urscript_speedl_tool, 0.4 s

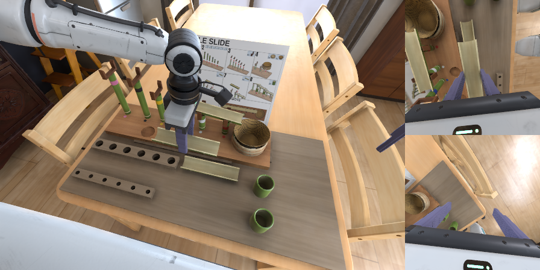R 410 305 151, 0 100 0, 50 0 -86, 128. L -46 415 304, -5 100 1, -26 0 -97, 46. Base. Head 14 52. Camera 1277, 0 79 62, 100 0 0

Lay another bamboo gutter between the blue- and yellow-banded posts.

speedl(in_tool([0.000, 0.000, 0.000, 0.00, 0.00, 0.00]), a=5) # right
rq_move(0) # right
speedl(in_tool([-0.131, -0.171, -0.109, 0.02, -0.08, 0.00]), a=5) # left
rq_move(182) # left
set_base([0.000, 0.000, 0.000])
set_head([0.00, 0.00])
